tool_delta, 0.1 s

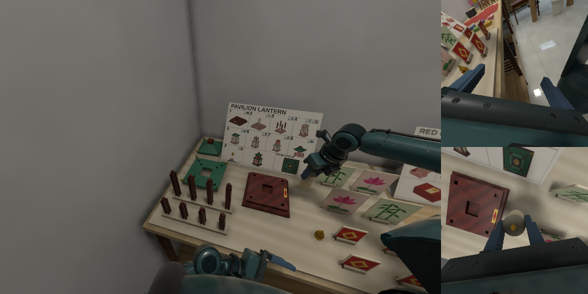R 330 445 404, -6 97 24, 97 0 24, 39. L 154 531 93, 90 39 -21, -41 55 -73, 110. Base. Camera 590, 0 62 79, 100 0 0

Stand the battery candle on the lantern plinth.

R517448513500500500489 L500500500 B500500500
